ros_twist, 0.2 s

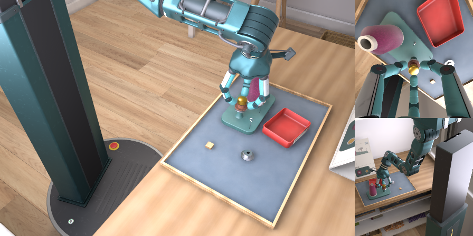R 461 6 851, -1 0 -100, -3 -100 0, 34, tips 0 -26 152, 22 13 152, -21 12 152. Base. Camera 473 -587 1368, -21 67 -72, 96 29 -1

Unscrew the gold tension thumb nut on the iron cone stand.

twist: {linear: {x: -0.003, y: 0.002, z: 0.001}, angular: {x: -0.03, y: 0.01, z: -1.97}}
gripper: {position: 0.034}
thumb: {thumb_x: 0.000, thumb_y: 0.000, thumb_z: 0.000}
index: {index_x: 0.000, index_y: 0.000, index_z: 0.000}
middle: {middle_x: 0.000, middle_y: 0.000, middle_z: 0.000}
cmd_vel: {linear: {x: 0.000, y: 0.000}, angular: {z: 0.00}}
